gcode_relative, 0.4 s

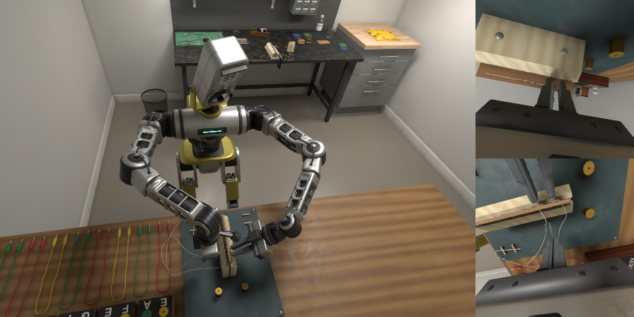R 545 -72 961, 0 0 -100, 100 -1 0, 1. L 547 18 956, -1 -82 -57, 100 -2 0, 14. Base. Camera 915 -106 1808, -67 19 -72, 20 98 7

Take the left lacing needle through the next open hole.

T1 G91 G1 X0.9 Y16.0 Z-0.3 A0.0 B0.0 C0.0 S0.0
